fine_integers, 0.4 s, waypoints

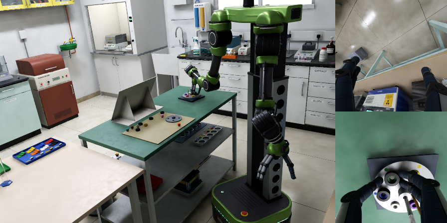R 12 -727 50, 0 0 -100, 94 35 0, 33, tips 0 -25 145, 12 24 147, -12 24 147. L 372 634 127, 25 28 -93, -95 23 -19, 126, tips 0 75 145, 12 -74 147, -12 -74 147. Base. Camera 1110 1389 848, -33 -87 -37, -92 39 -9
1183,-72717,4972,17921,25777,-44,3261,0,-2535,14503,1151,2445,14664,-1152,2428,14678,37192,63399,12665,-17379,21448,808,12610,0,7518,14543,1151,-7409,14653,-1151,-7408,14653,0,0,0

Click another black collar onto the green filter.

1186,-72719,4936,17922,25778,-43,2353,0,-2055,14379,1151,2009,14533,-1152,1931,14568,37181,63406,12664,-17386,21451,791,12610,0,7520,14542,1151,-7410,14652,-1152,-7410,14652,-5,-8,0
